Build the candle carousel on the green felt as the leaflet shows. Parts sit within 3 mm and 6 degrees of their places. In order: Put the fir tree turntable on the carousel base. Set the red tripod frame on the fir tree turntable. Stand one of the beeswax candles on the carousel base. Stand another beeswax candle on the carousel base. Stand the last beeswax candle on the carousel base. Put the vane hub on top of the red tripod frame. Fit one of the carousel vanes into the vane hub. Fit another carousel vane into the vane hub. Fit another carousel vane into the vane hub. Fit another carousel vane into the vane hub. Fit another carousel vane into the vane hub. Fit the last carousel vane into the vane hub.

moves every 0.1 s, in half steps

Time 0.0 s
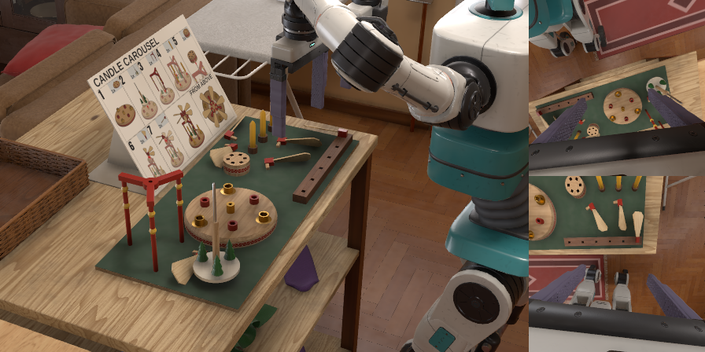C532 R554718698500600500556500583128e602662754 L516703618500600500444500417128e537637546

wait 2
L498500499500498500500
L497498495503496500500
L492498491504494501500
L491498487504492501500e510510482
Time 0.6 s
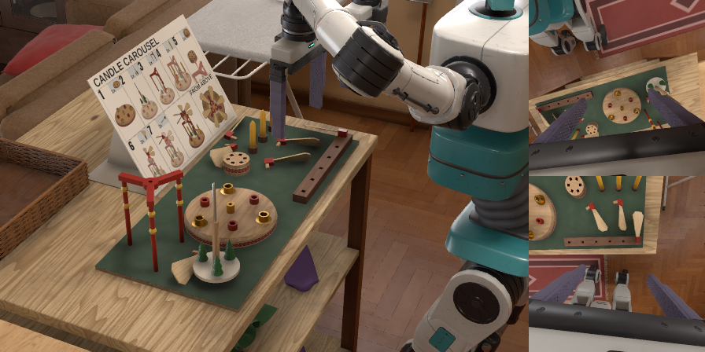C532 R554718698500600500556500583128e602662754 L515703617500600502446501416128e537639544

L489498485504490501500e514510481
L489496485507488501500e512518476
L487496481508488499500e511526472
L486498480510486501500e512530471
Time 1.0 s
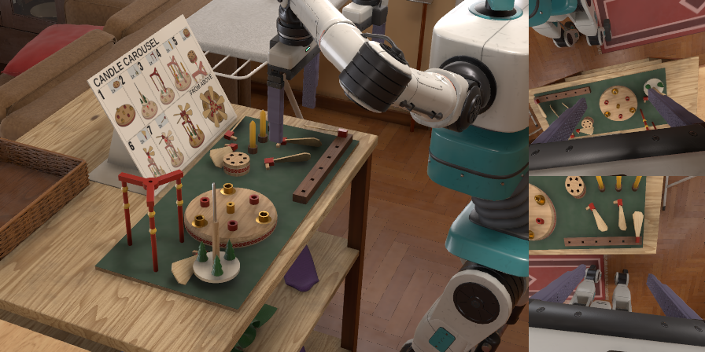C532 R554718698500600500556500583128e602662754 L512702614499600507454506412128e540643539

L487502481511484499500e512534471
L489504482511486499500e509540471
L487506484513486498500e507546474
L489508488514486496500e504550477
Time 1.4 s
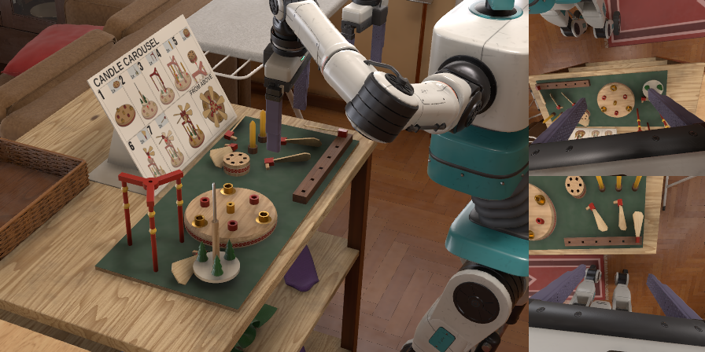C532 R554718698500600500556500583128e602662754 L510703610499599517464515408128e542652532

L491510495512488495500e499552480
L492512501512490495500e493552486
L493514508514494493500e489554491
L495514515512496495500e483560496
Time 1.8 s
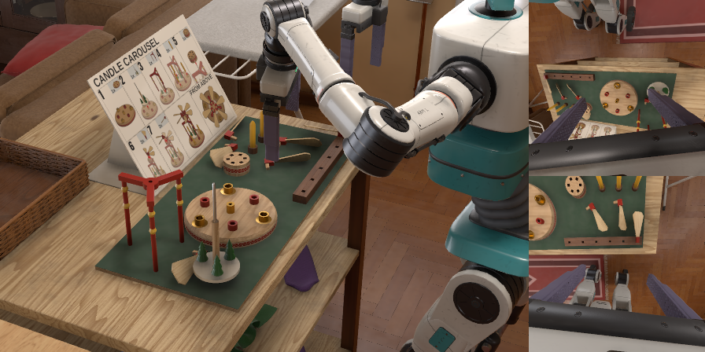C532 R554718698500600500556500583128e602662754 L508705610502596527472527408128e540665529

L499514523512498495500e476560503
L499514531512500495500e471554509
L500512537510504495500e466550518
L500508543507506498500e461546527
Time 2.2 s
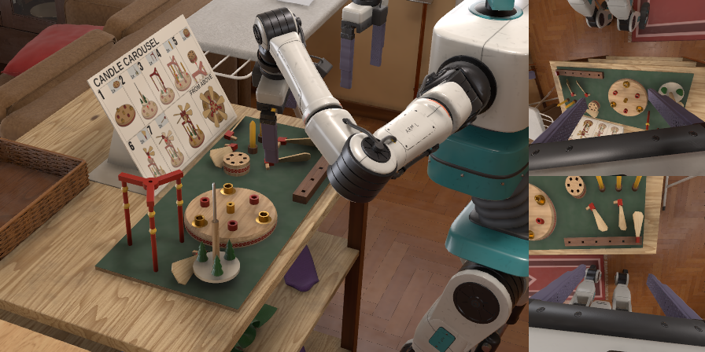C532 R554718698500600500556500583128e602662754 L507708616506593536473536411128e534677531

Re500500500 L504506548506508500500e457536534
L504502551504510501500e455526537
L505498552500512503500e452516543
L507496551499512504500e455504546
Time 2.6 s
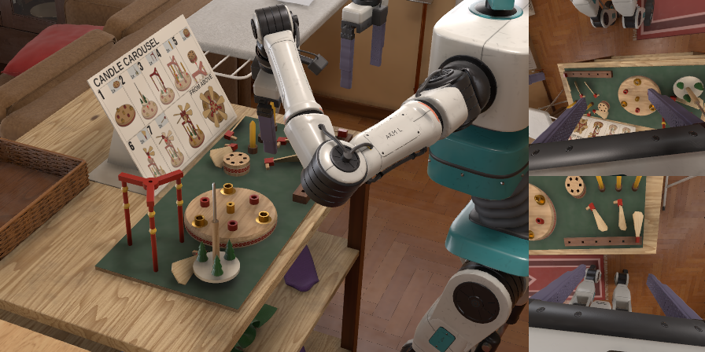C532 R554718698500600500556500583128e602662754 L508709627508592537466538414128e524683540

L508492549496512507500e458492546
L508490546495512509500e459484547
Re500504500 L505488544494510510500e464480548
Re502502501 L504486538492510512500e468474546
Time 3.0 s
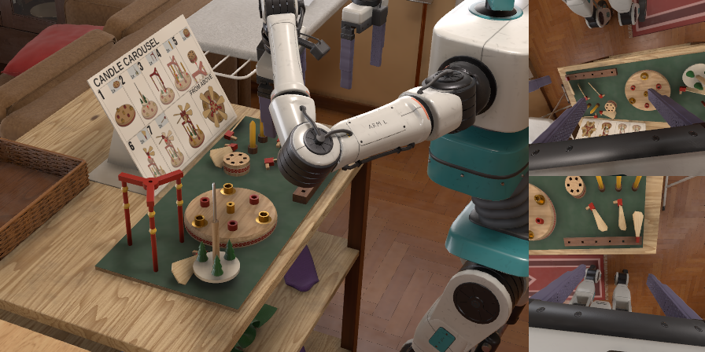C532 R554718698500600500556500583128e602663754 L510707637505594533456532416128e516680550

L504486535491510513500e474466546
L502486531490508515500e477466541
L500486524490506518500e484462537
L499484520490506518500e489458531
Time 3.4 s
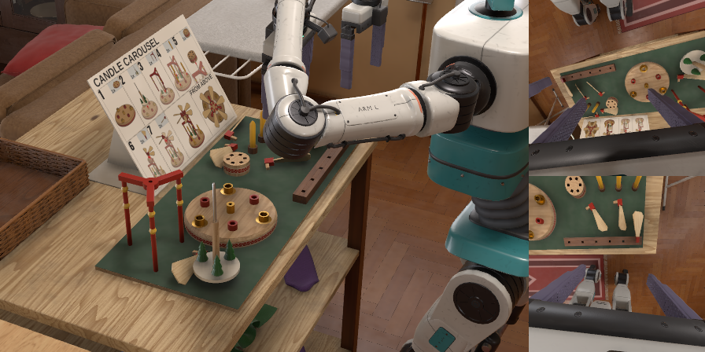C532 R554718698500600500556500583128e602663754 L510704644496597525448519417128e511672560

L498484517490504515500e491460532
L497486513491502513500e494466529
L495488512493502515500e497468521
L496488507494502513500e500470518
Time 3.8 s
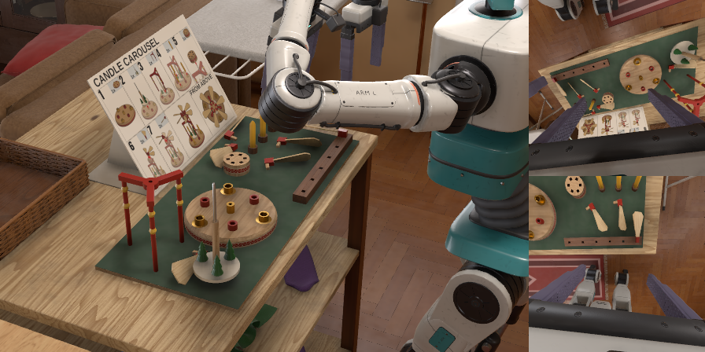C532 R554718698500600500556500583128e602662754 L509701647485597518445507417128e509664566

L498490506494502510500e501474514
L496492505496500507500e501482511
L496494502498500506500e502486507
L497496500497500503500
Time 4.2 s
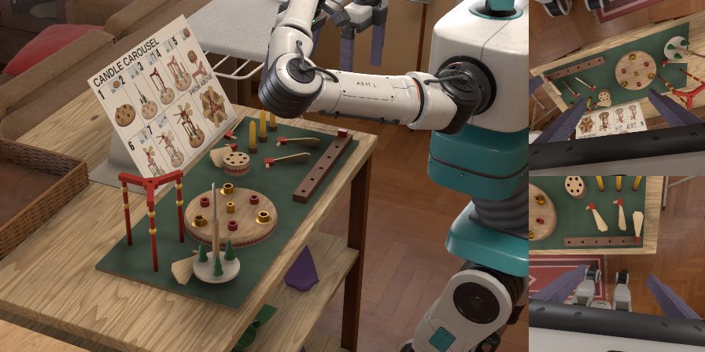C532 R554718698500600500556500583128e602663754 L509699648479597515444501417128e510660569

hold
hold
hold
B501500503
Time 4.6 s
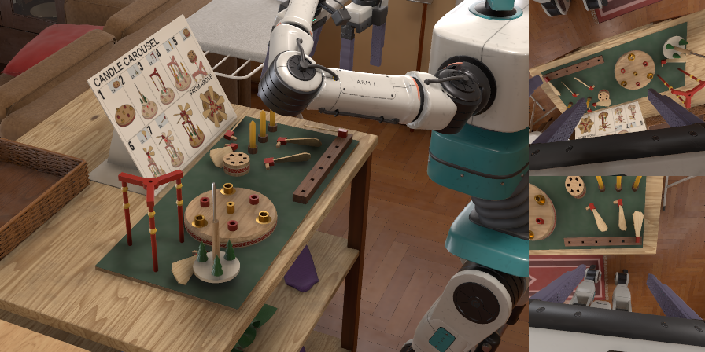C532 R554718698500600500556500583128e602663754 L509698648479597514444500417128e510659569

B503500513
B507500528
L498500499 B511500544
R497500497 B514501557
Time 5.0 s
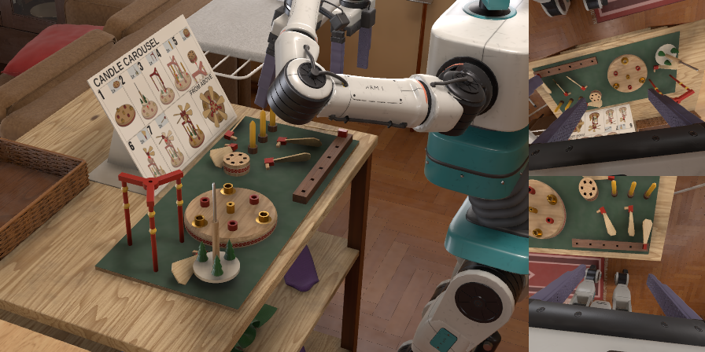C532 R545718693500600500547500588128e591663754 L505698638477597512453500412128e513659562

L500500497 B516501565
L500500497 B517501567
B516501565
B514501558
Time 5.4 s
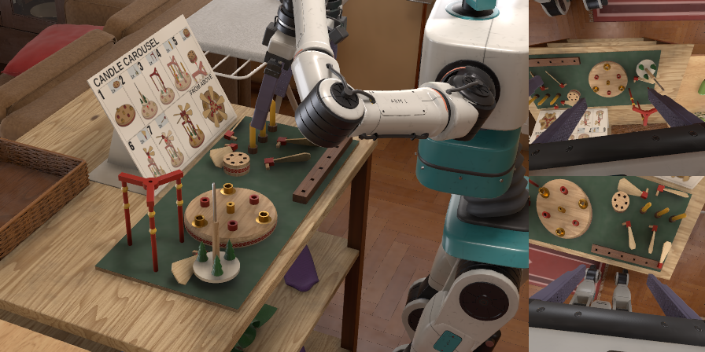C532 R529718679500600500529500596128e562662748 L501698618475597508471500404128e524659544

B512501547
B508500533
L500500503 B504500516
R502500504
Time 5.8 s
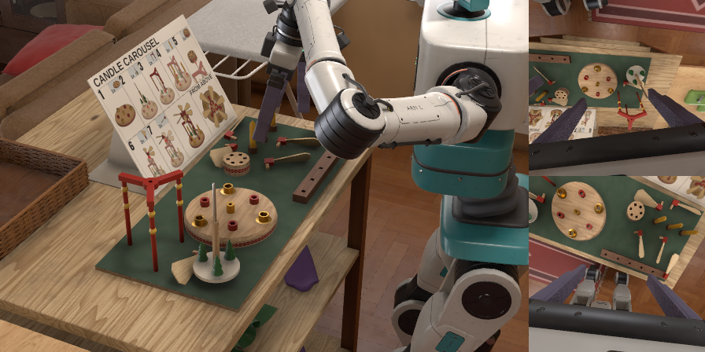C532 R523718672500600501520499598128e547662742 L500698609475597506479500402128e531659536

hold
hold
hold
R510498506 L492508493501498498500
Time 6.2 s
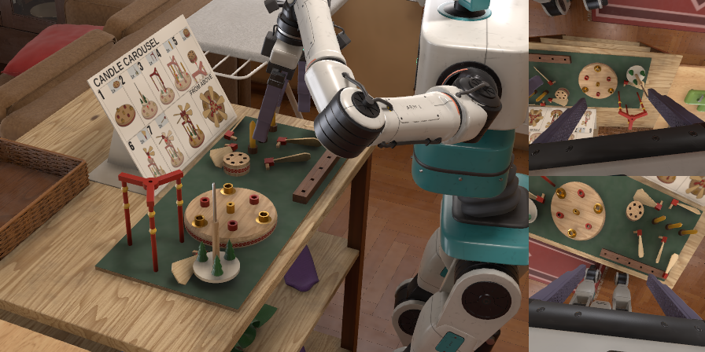C532 R524718673500600500521500598128e547663743 L500699609475597506479500402128e531659536

R522496514 L482518487500496497460
R539496526 L468532475501492493460
R554500536 L455544466501486490460
R558502540 L447556460500482487500
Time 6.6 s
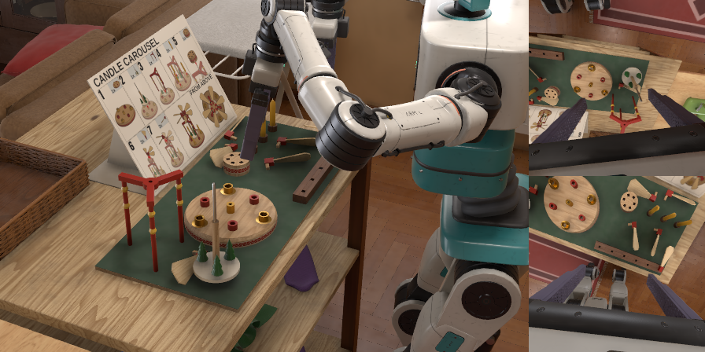C532 R533718679499600500521500598128e552663749 L492707603481598504487502401122e531664534

R555502537 L446564459500478484500
R543502527 L446570459499476483460
R527502518 L449572461497478485467
R512502508 L457574468498480487500
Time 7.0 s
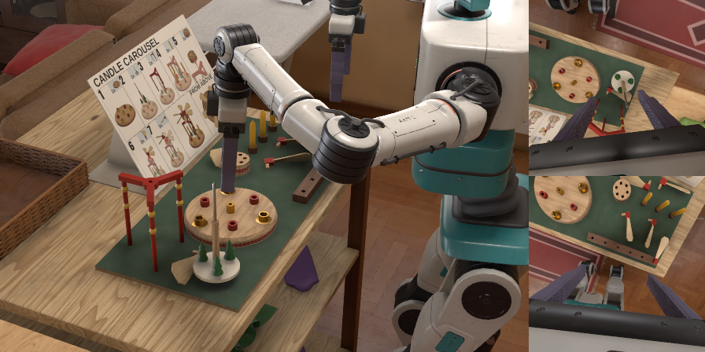C532 R541718684499600500521500598128e557664756 L481722595494600501504502400088e529670535

L464574471499482489500
L476566479499486492500e492518506
R500500500 L482556487498490496500e497508503
L491538495e499506502
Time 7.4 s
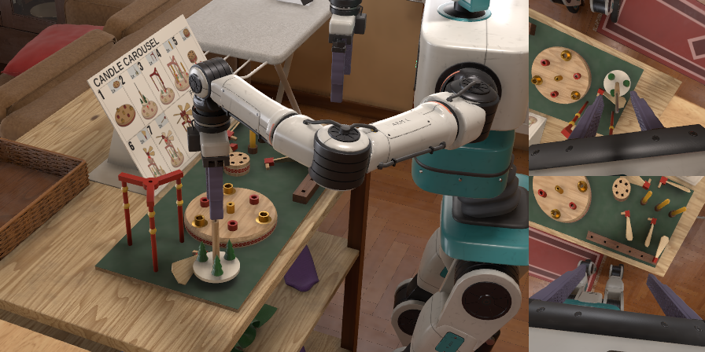C532 R542718684500600500521500598128e558664756 L476736591500600500514500401057e528674536

L497520497e500508500
Re500492500 L498508499500500500500e502506501
hold
hold
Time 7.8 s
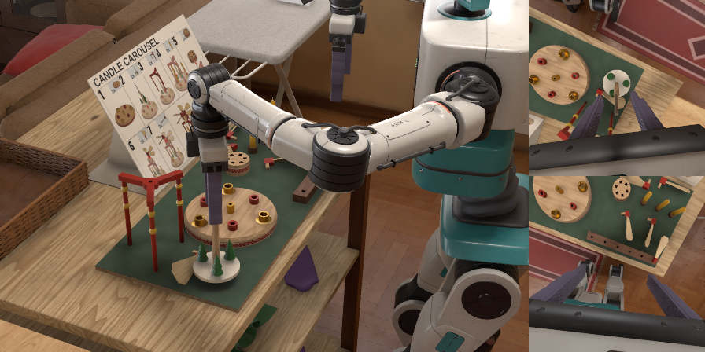C532 R541718684500600500521500598128e558663756 L476737591500600500514500401057e527675536

hold
L502506501
L502514501
L503526500
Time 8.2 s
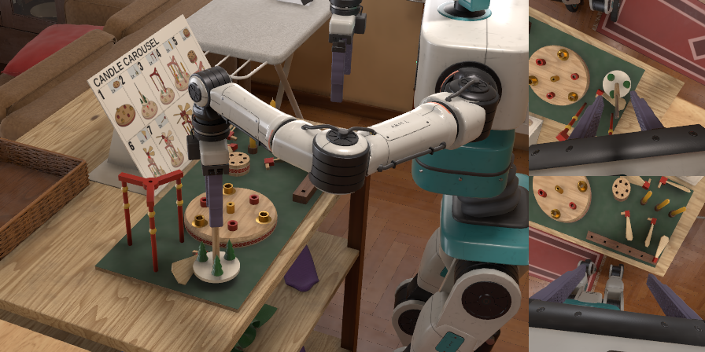C532 R542718684500600500521500598128e558663756 L476740591500600500514500401057e527676536

L500536500
L500538500
L500536500
L500524500
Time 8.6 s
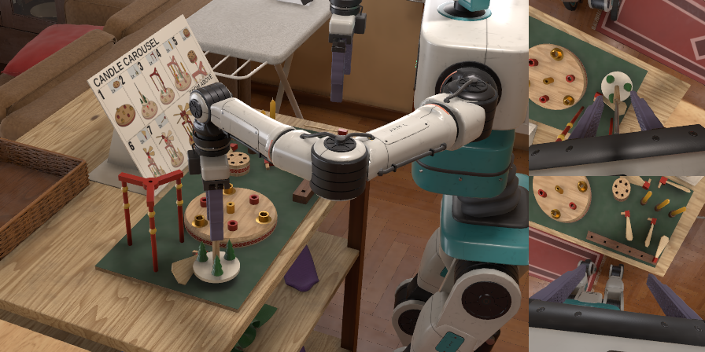C532 R541718684500600500521500598128e558663756 L476747591500600500514500401057e527679536

L500514500500500500460
L500508500500500500460
L500504500500500500460
L500502500
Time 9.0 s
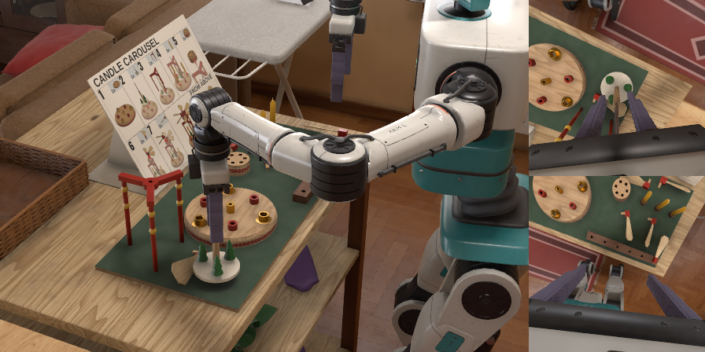C532 R541718684500600500521500598128e558663756 L476749591500600500514500401033e527679536

L500500500500500500464
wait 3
L500500500500500500495
hold
hold
L500496500
L500490500
